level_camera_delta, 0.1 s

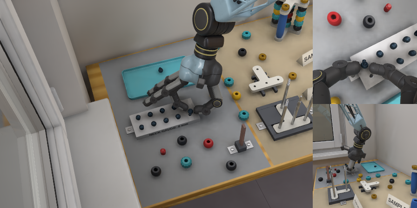R 29 909 690, -24 91 -34, -96 -17 21, 15, tips 0 -20 158, 30 124 158, 0 18 160, -30 123 158. Base. Camera 1715, -6 78 62, 100 8 0

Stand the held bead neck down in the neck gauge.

R499500500490492504499t500500500i500500499m500500500r500501499 B500500500
